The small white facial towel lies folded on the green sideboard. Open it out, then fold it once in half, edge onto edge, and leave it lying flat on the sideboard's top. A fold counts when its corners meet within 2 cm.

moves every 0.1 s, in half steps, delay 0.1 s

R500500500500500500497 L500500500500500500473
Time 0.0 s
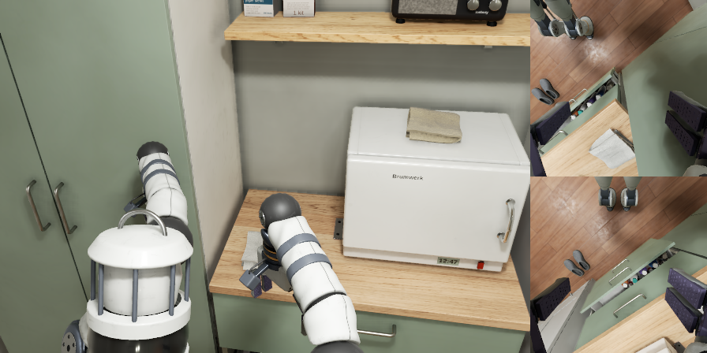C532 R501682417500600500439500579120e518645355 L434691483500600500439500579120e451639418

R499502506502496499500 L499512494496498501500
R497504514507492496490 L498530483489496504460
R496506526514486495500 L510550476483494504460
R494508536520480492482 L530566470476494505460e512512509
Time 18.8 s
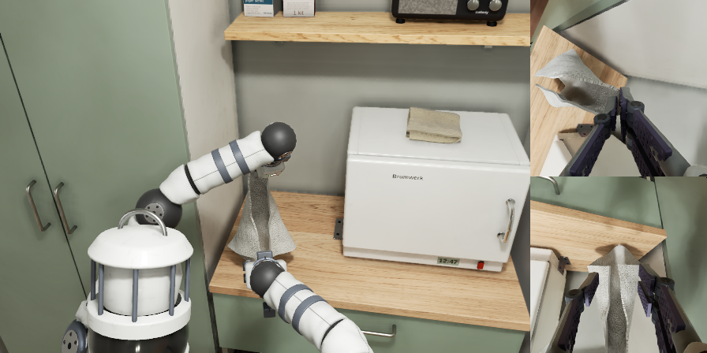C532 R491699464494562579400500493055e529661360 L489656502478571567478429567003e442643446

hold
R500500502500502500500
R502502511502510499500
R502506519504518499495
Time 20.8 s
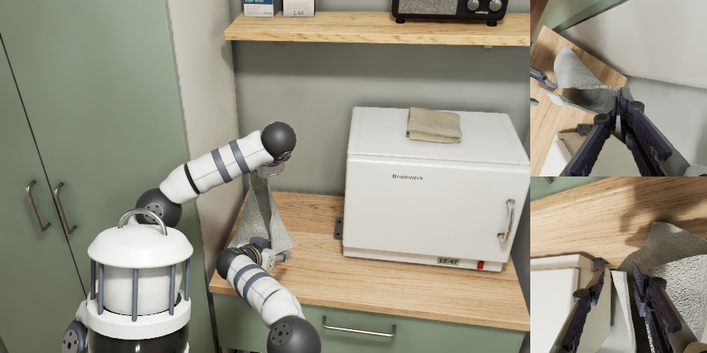C532 R498710491540553575412500547042e504671387 L489656502478571567478429567003e442643446

R500500502500500500460
R500500500500500500460
hold
R500500500500500500463
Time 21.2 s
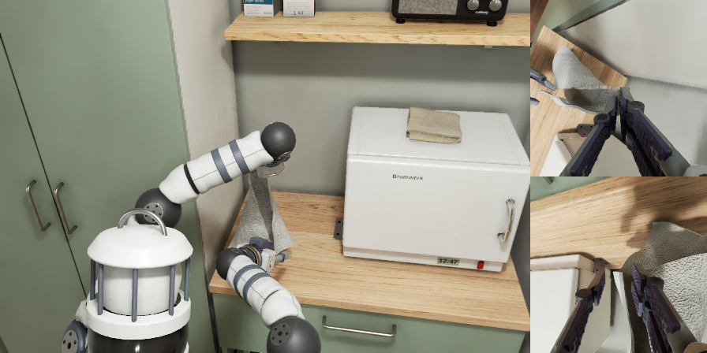C532 R498710491540553575412500547018e504671387 L489656502478571567478429567003e442643447

hold
hold
hold
hold
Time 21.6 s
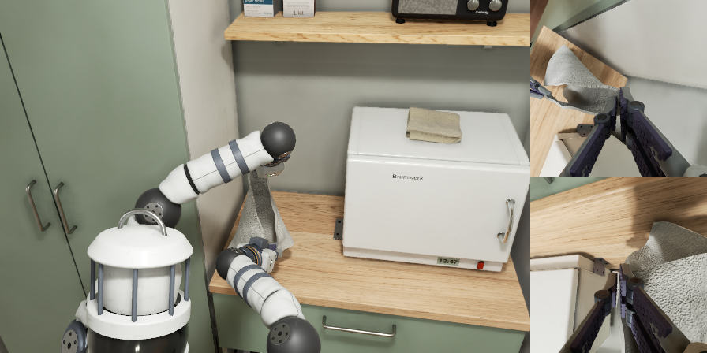C532 R498710491540553575412500547003e504671387 L489656502478571567478429567003e442643447

hold
hold
hold
hold
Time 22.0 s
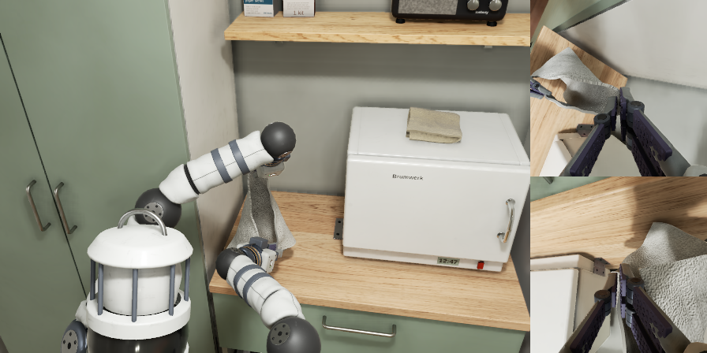C532 R498710491540553575412500547003e504671387 L489656502478571567478429567003e442643447

hold
hold
hold
hold
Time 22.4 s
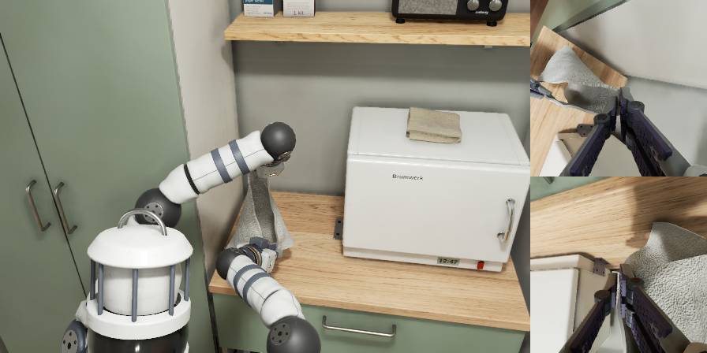C532 R498710491540553575412500547003e504671387 L489656502478571567478429567003e442643447

hold
hold
hold
hold
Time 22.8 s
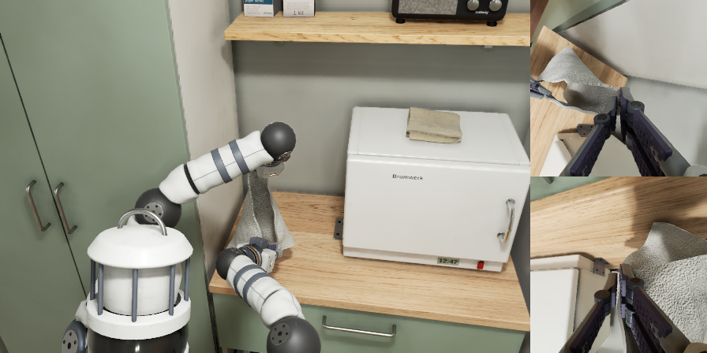C532 R498710491540553575412500547003e504671387 L489656502478571567478429567003e442643447

hold
hold
hold
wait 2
R507492504498496491500 L506500510504504499500
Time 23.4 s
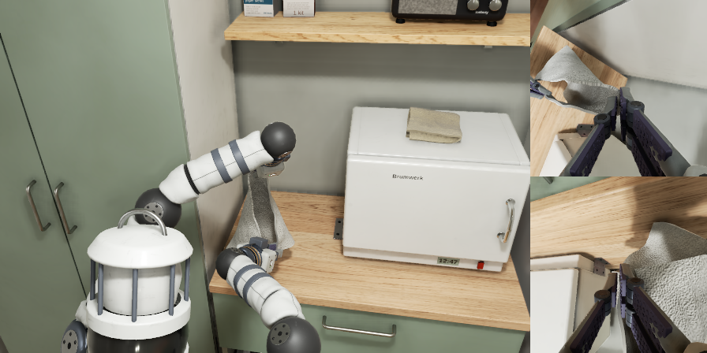C532 R498710491540553575412500547003e504671387 L489656502478571567478429567003e442643447

R513486505498492483500e504502499 L511500521508508500500
R519480508496490474500e504506501 L516500530511512498500
R524476510495488468500e502502500 L520500538515514499500
R526472512494486466500 L521498540516516500500
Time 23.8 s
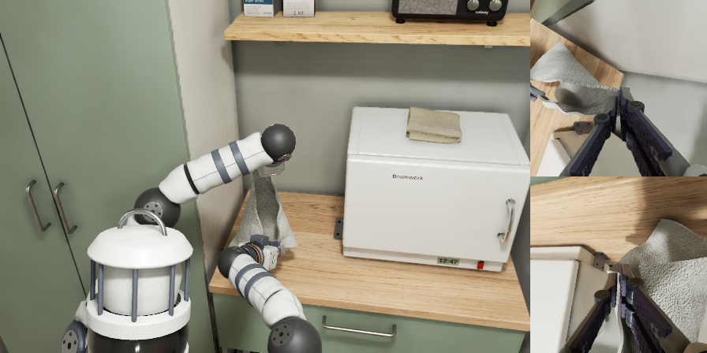C532 R501707492542549576410514541003e505671387 L492656507483567573482425564003e441643448

R526472512494486466500 L521500540516518500500
R526472512494486466500 L521500540517518498500
R526472512494486466500 L521498540515518497500
R526472512496486466500 L523498540515518497500
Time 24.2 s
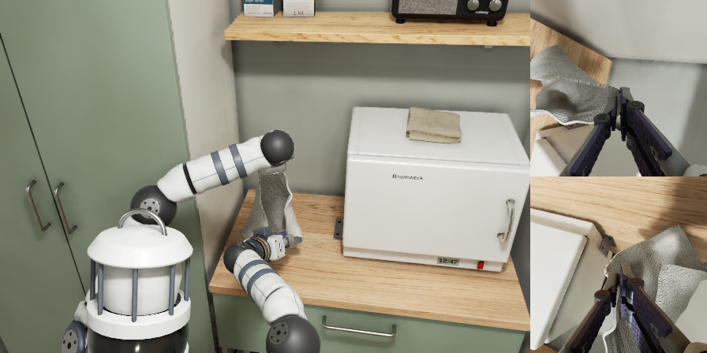C532 R506701495546542578413538531003e504669387 L496656516493557582489418557003e438643451

R524472510496486466500 L523500540517518498500
R526472510494486466500 L521500540517516498500
R526472512494486466500 L521500540517516498500
R526472512494486466500 L521500540516518500500
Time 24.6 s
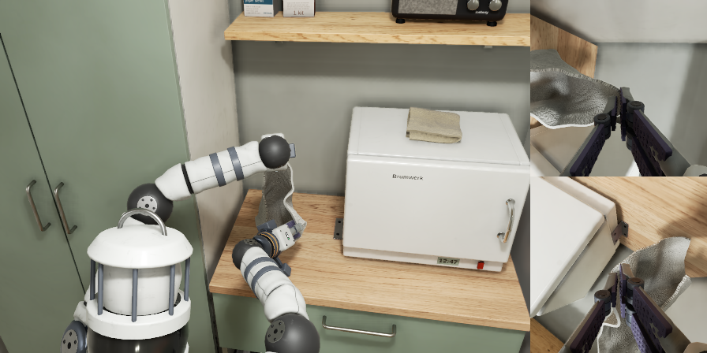C532 R512695497547534582423560520003e504667386 L501656524503548588494412548003e436645454

R524472512494486466500 L521500540516518500500
R524472512496486466500 L521500540517518498500
R524474512496486466500 L523500540515518497500
R526472512494486466500e507500496 L523500540515518499500e493518523
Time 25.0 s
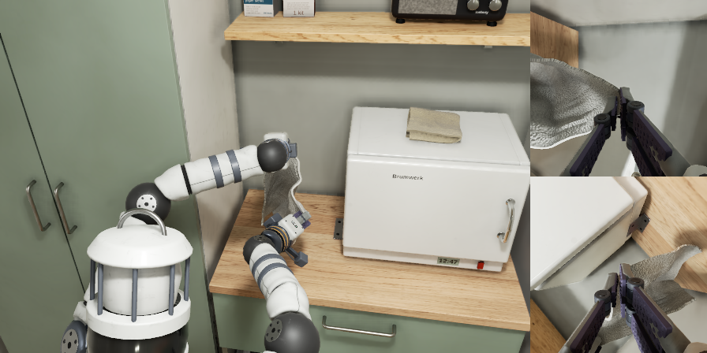C532 R517689500546525585439578509003e504665385 L505656533515537592499407538003e434647458

R524472512494486466500 L521500540516516500500
R524474512496486466500 L521500540517518498500
R524472512496486466500 L521496540517518498500
R524472512494486466500 L521498540517518498500
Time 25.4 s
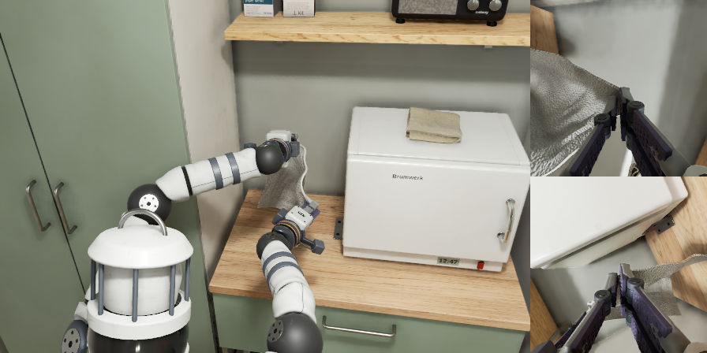C532 R523683502542518589460592500003e505665384 L510656542527527593503404527003e434650462

R524474510494486466500 L522500538517516498500
R524472510494486466500 L522500538517516498500
R524474512495488468500 L520500538516516500500
R518480510496490474500 L516500530513514499500
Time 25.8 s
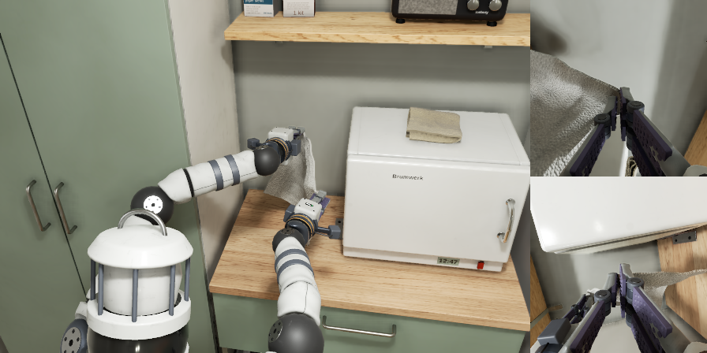C532 R528677505537513592485599493003e505665385 L515656550538516591504401515003e435655465

R513486507498492481500 L511500521509510498500
R508490502498496489500 L506498512506506499500
hold
hold
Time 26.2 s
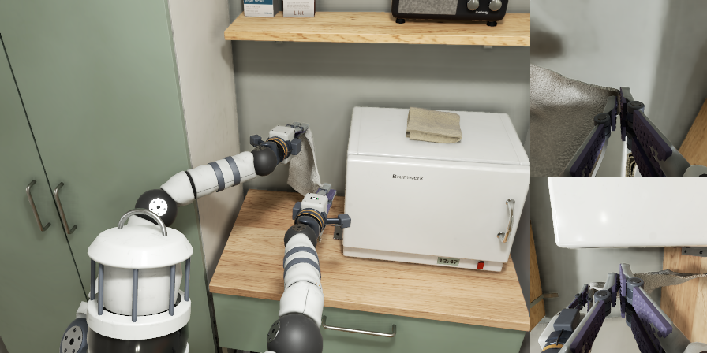C532 R531675506533510594497599490003e504666385 L517656554544511589505401509003e435657467

hold
hold
hold
hold
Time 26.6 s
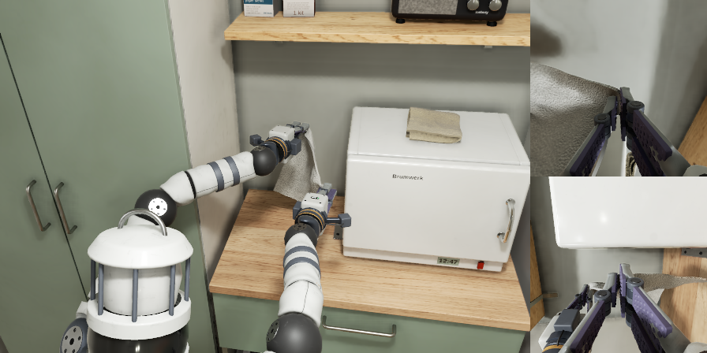C532 R531675506534511594496599490003e504666385 L517656554544510589505401509003e435657467

hold
R500500500
hold
hold
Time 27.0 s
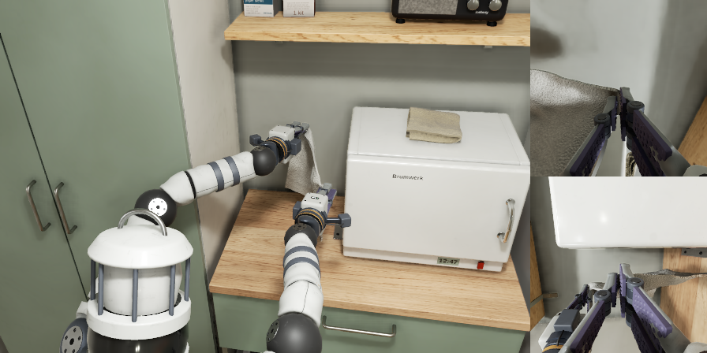C532 R531675506534511594496599490003e504666385 L517656554544510589505401509003e435657467

hold
hold
hold
hold
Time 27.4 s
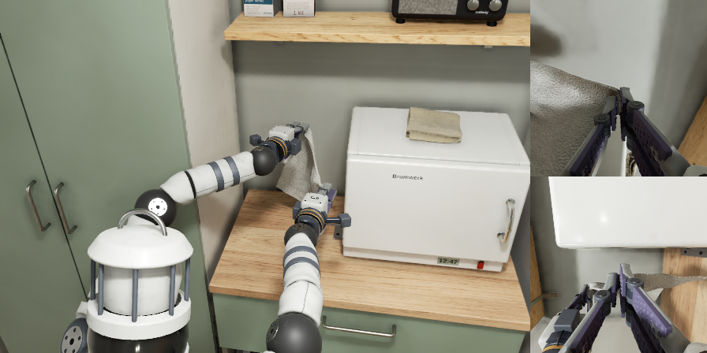C532 R531675506534511594496599490003e504666385 L517656554544510589505401509003e435657467

hold
hold
hold
hold
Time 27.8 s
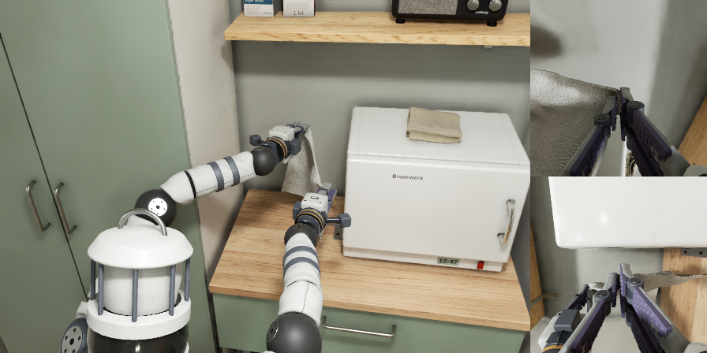C532 R531675506534511594496599490003e504666385 L517656554544510589505401509003e435657467

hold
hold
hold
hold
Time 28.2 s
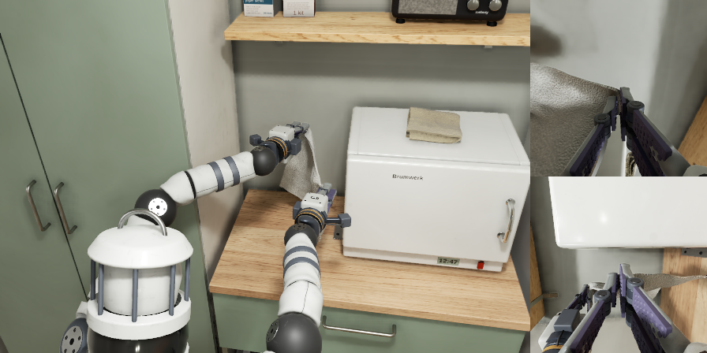C532 R531675506534511594496599490003e504666385 L517656554544510589505401509003e435657467

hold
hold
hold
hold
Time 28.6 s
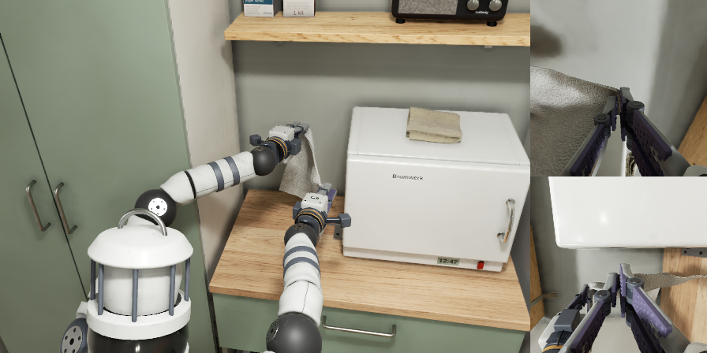C532 R531675506534511594496599490003e504666385 L517656554544510589505401509003e435657467

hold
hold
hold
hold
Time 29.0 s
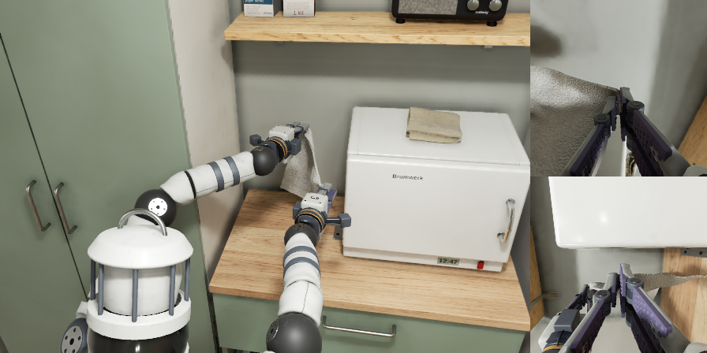C532 R531675506534511594496599490003e504666385 L517656554544510589505401509003e435657467

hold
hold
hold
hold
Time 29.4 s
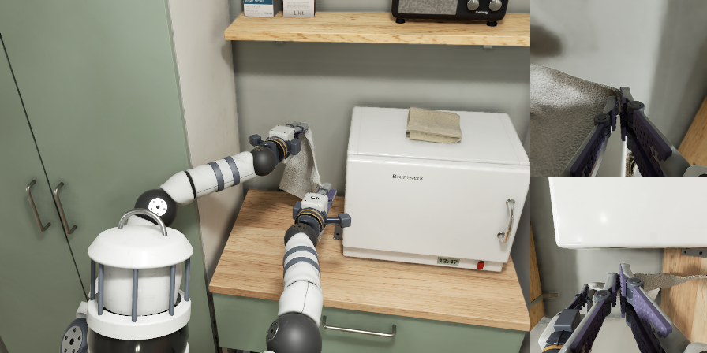C532 R531675506534511594496599490003e504666385 L517656554544510589505401509003e435657467

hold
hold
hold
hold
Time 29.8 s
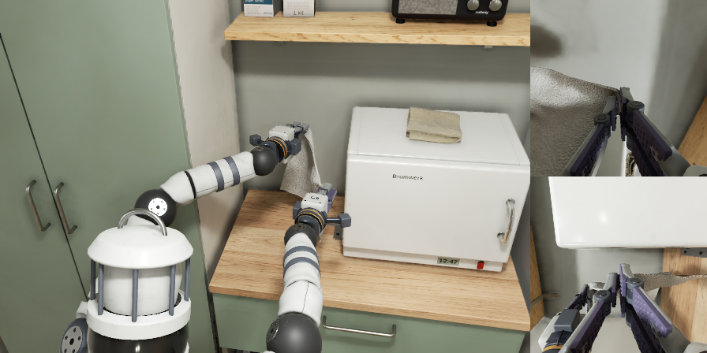C532 R531675506534511594496599490003e504666385 L517656554544510589505401509003e435657467

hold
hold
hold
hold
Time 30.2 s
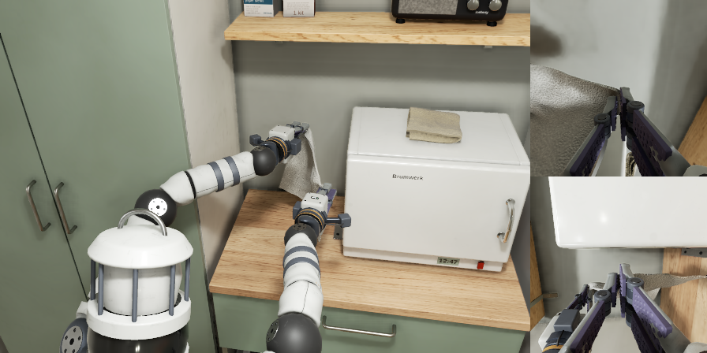C532 R531675506534511594496599490003e504666385 L517656554544510589505401509003e435657467

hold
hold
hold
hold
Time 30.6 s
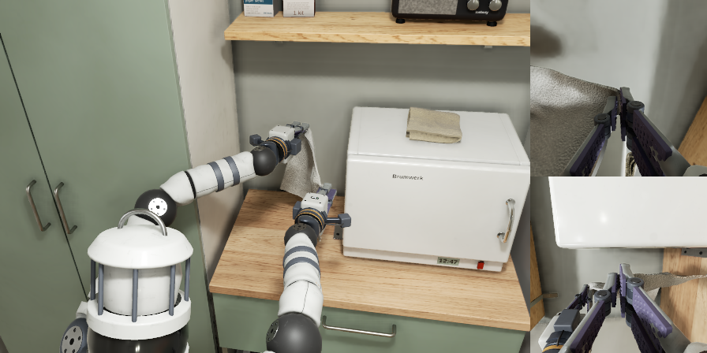C532 R531675506534511594496599490003e504666385 L517656554544510589505401509003e435657467

R492516500498500501500 L481510493496492501500
R484532498494500501500 L460520487491486502500e469484501
R476542496491500502500 L444532483489484504500e458482505
R474550498489500504500 L436544483486482505500e456484504
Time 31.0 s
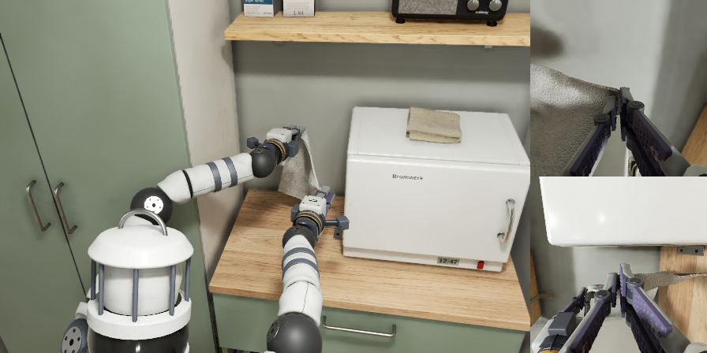C532 R528679506534513593496599488003e504666385 L512658552538514591505401513003e429654467

R474552496489500504500 L434556483486480505500
R475550492489500504500 L437564481485482505500
R486544482486500505500 L442568468482486506500
R498542473482500506500e512484484 L448572451478488505500e458494505
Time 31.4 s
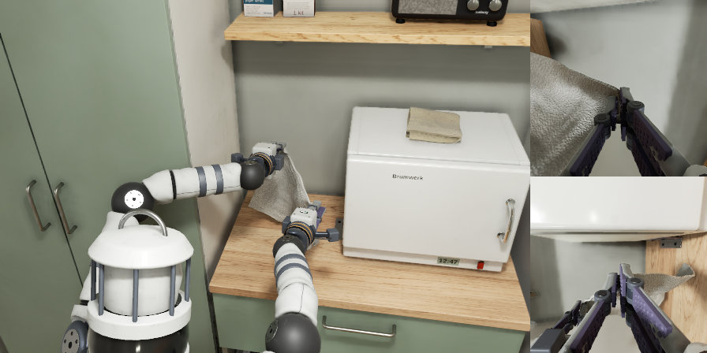C532 R523690505533521592492598480003e504666385 L498670548526524594506403524003e420651468

R508538465480500506500 L455574438476490507500e457510517
R511538462478500507500 L459578431476492507500e453526526
R510540459478500507500 L459572429476494505500e458538531
R506542458478500507500 L460568425476494505500e462546532
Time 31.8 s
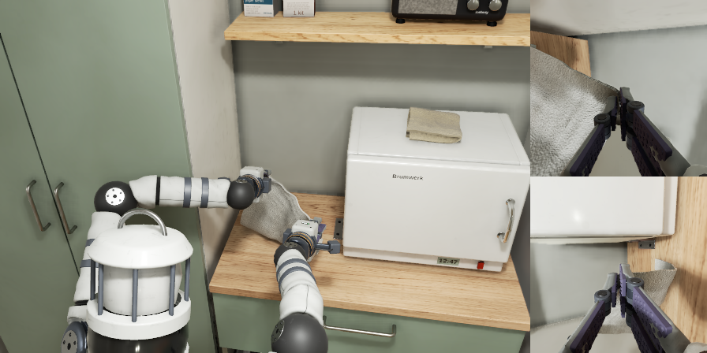C532 R525698498532535588488594467003e507661381 L488686534519539590508408539003e410656473

R501540461482500506500 L464558424478496505500e470548530
R498544463485500505500 L467554422480496506500e477548528
R497544462486500505500 L467550420483498504500e482544523
R495544462486500505500 L467550422483498504500e487528513
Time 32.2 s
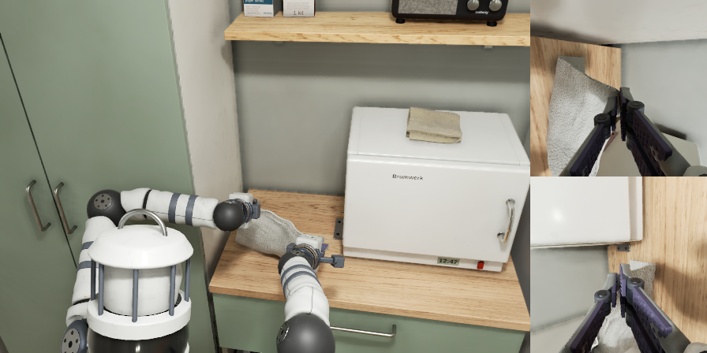C532 R525707489530547583485588456003e510658377 L480698517516552584509415551003e404666478

R494542464486500505500 L470550427483498504500e490514506
R493542468487498503500 L470550434485498505500
R492542473489496504500 L476552445487498503500
R492536480491494504500 L480550454487500501500
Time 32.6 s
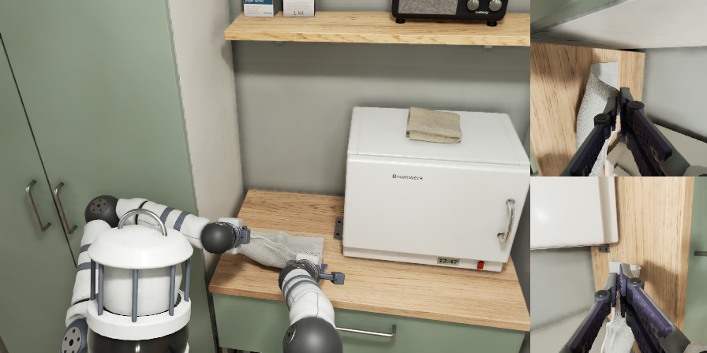C532 R524716482528554579483584449003e512657375 L474708503514560578511420559003e402668479

R493536484491492502500 L482550461489500504500
R493534484493492503500 L483548465489502504500
R491532486493492503500 L485548466489502502500
R491532486493492503500 L483550465491502502500
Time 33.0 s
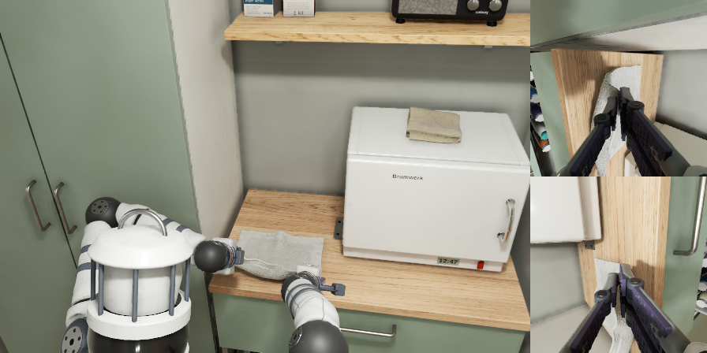C532 R522723478522559578484581443003e514658374 L470718494514566574513425565003e401670480

R493532486491494502500 L485548468491502502500
R493532486491492502500 L485546468491502502500
R493528486494492501500 L486542470491500502500
R494524488496494501500 L489534475493500503500
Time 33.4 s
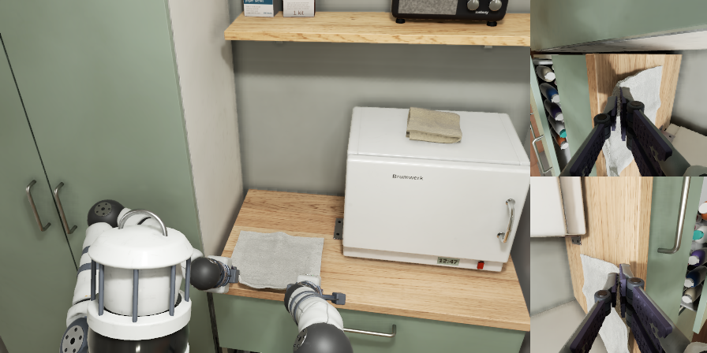C532 R520730476517563576486578438003e516660374 L467728487515570570514429569003e403672481

R496516493 L493520486
hold
L498502500498500500500
L500500500
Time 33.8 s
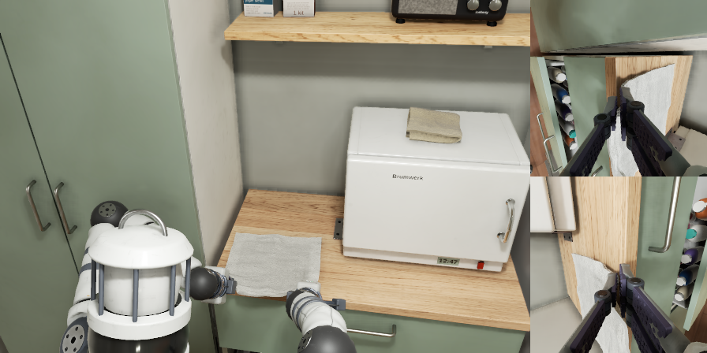C532 R520732475516564575487577437003e516660374 L466732485514572568515430570003e403673481

R500500500500500500537 L502498500500500500537
R501492504 L501492504
R503486507 L501488506
L501492506
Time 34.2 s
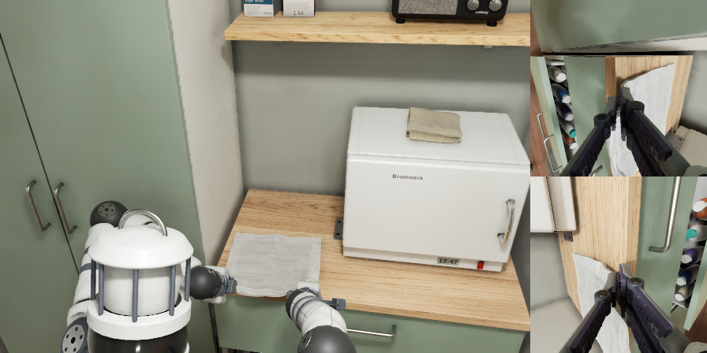C532 R520731475516564575487577438008e515659374 L466731485514572568515430570012e402673481

R500498498498500500500 L500498500498500500500
R498504483487500503500e490488498 L497504485494500501500
R493508468476500505500e504492491 L495508470489500504500
R491510461474500506500e522502485 L494510464487500503500
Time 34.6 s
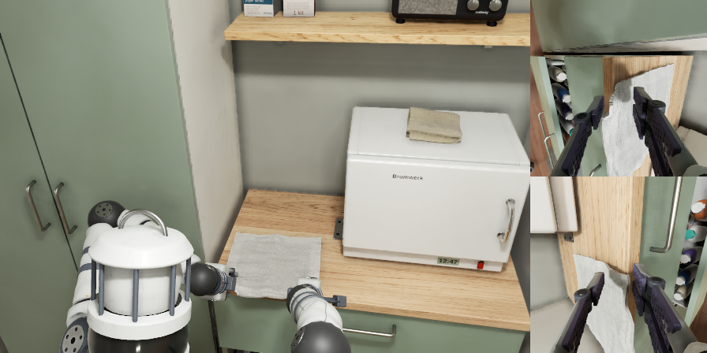C532 R520731473515569571486573433040e514657373 L465731484514574566515433572041e403672481

R491512461474500506500e528510484 L494510466487500503500
R493508476483500504500 L496506481
hold
L500500500
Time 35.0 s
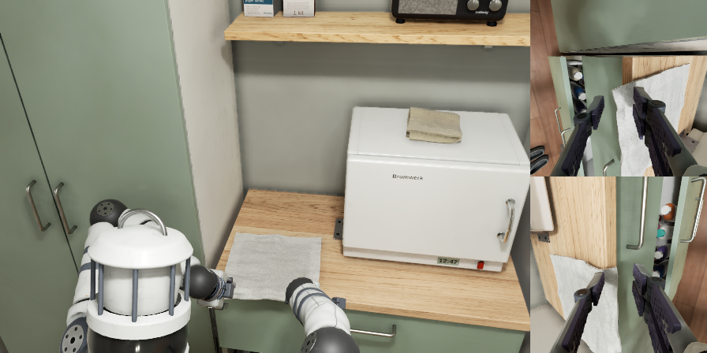C532 R518733467513579560483562423040e518659371 L464733478513578561516438577041e403671481

hold
hold
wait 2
R499506514504500499500 L506508508503496503500
R496512528507500497500 L513514513508492508500
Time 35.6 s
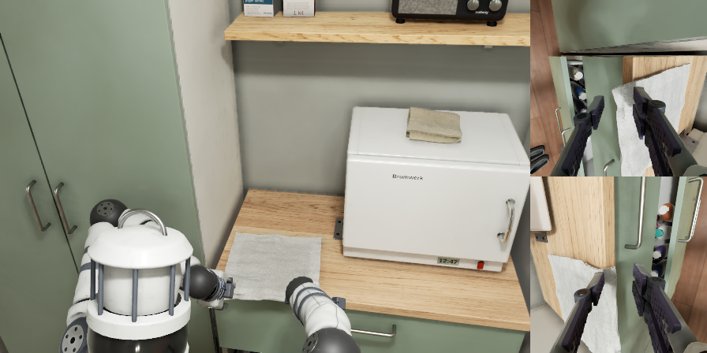C532 R518733467513579561483562423040e517659372 L464733478512578561516438577041e405671481

R494516536509500498500 L516518518512492509500
R496514536509500498500 L514516518511494507500
R497510530 L510510517505496503500
R501506523502500499494 L507506516501498502496
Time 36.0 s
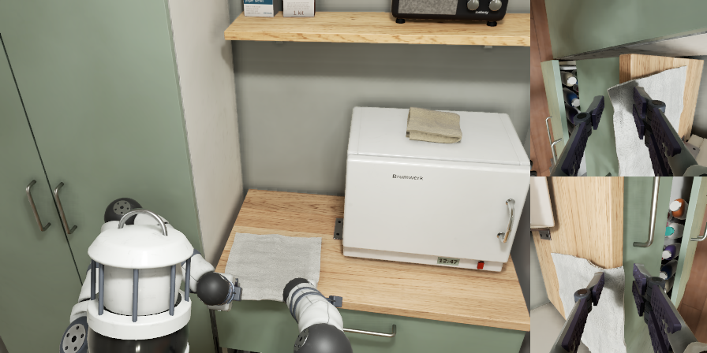C532 R517736474514575565485566427040e514663377 L468736482504574567515433573041e414671480

R502492511 L502496509
R501480502502500500460 L500486502500500500494
R500482498 L499482498
L500486498
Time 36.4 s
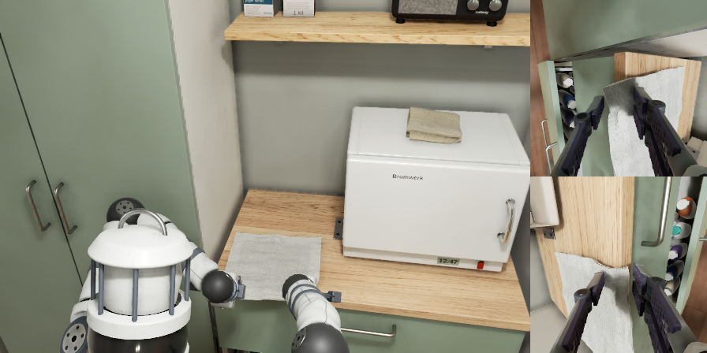C532 R517734476514574566484567427040e514663377 L468735483503574567515433573040e413670480

L500492500
hold
hold
L500500500500500500466
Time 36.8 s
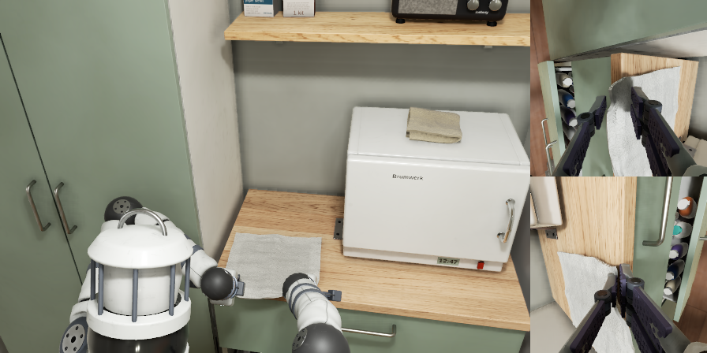C532 R517733476514574566484567427003e514663377 L468733483503574567515433573035e413669480

hold
hold
hold
hold
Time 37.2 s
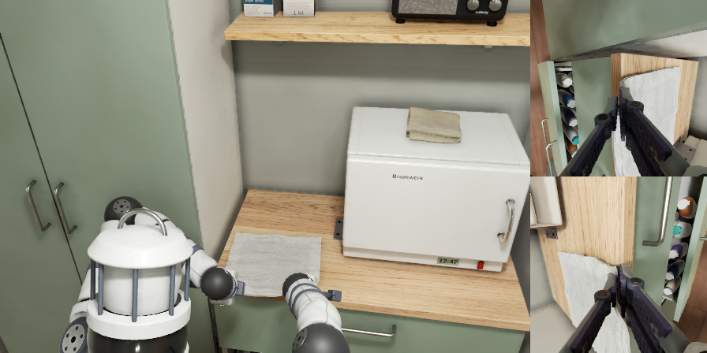C532 R517733476514574566485567427003e514663377 L468733483503574567515433573002e413669480

hold
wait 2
R496488483494500501500 L497490485497498503500
R495478462489500502500 L494478472492496508500
R492468447485500503500 L493468461487494511500
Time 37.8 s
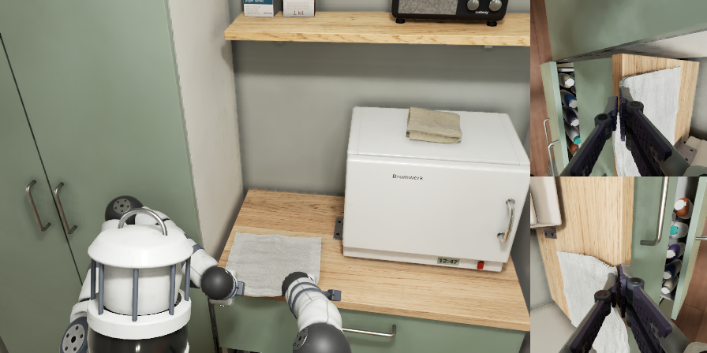C532 R517731473514577563484564425003e515660375 L467731480501576565516436575002e414667479

R488464444483500504500 L490464456485492513500e515482489
R490458448483500504500 L487458460485492511500
R490450456485500505500 L485450468486494509500
R490444479 L487444487488498507500
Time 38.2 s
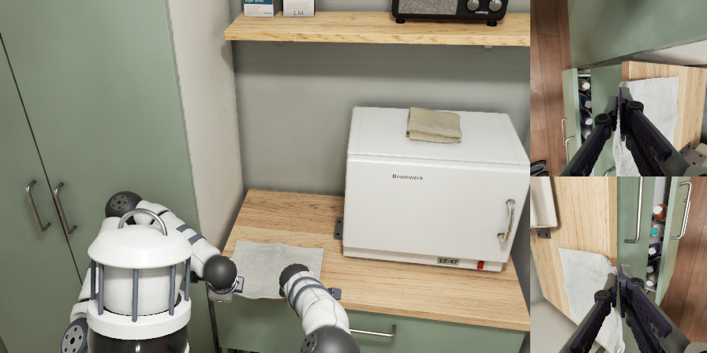C532 R514722462512583554483556419003e517654367 L465722472492582556517445582002e414663476

R496448507502500500500 L491448510490500506500
R503468538515500497500 L500466543493500503500
R512490562526500494500e493512519 L511488566
R516506573533500491500 L515504577
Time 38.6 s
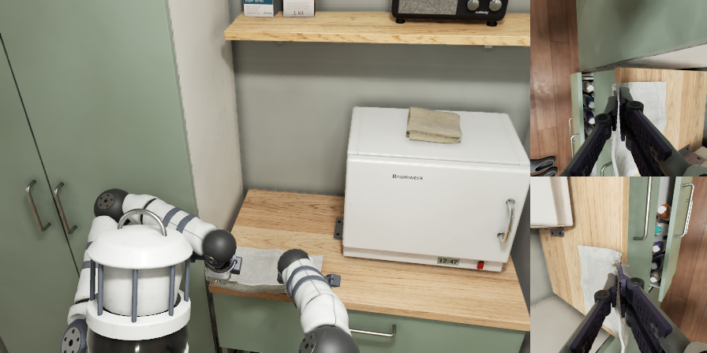C532 R515715468513578561484563424003e516654368 L465714479490585551518451585002e409662477

R516516572537500492500 L515514575e495524511
R515522567536500494500 L515520569e499526512
R513526560530500495500e472522539 L514524565e502524511
R508526555522498495500e494540536 L513526559
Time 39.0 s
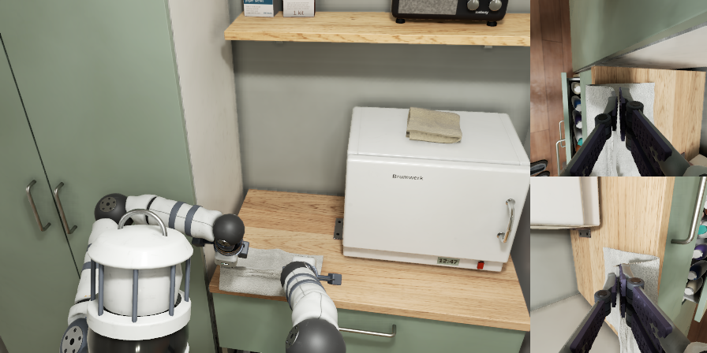C532 R518719483517561578487579440003e511658376 L468718494489585551518451585002e408667479

R507530549513498497500e504552534 L510530552
R510524544e503550530 L510526544
R508520537 L508522535
R505510522 L504514519
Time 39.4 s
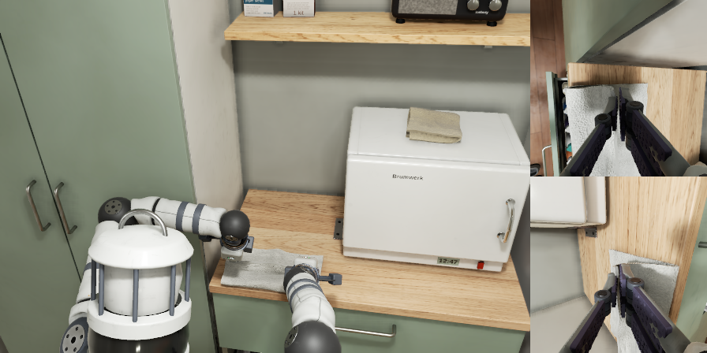C532 R520725492516557581489582444003e511668382 L470723504490585552518450585002e409671481

hold
hold
R500500500502502500500
hold
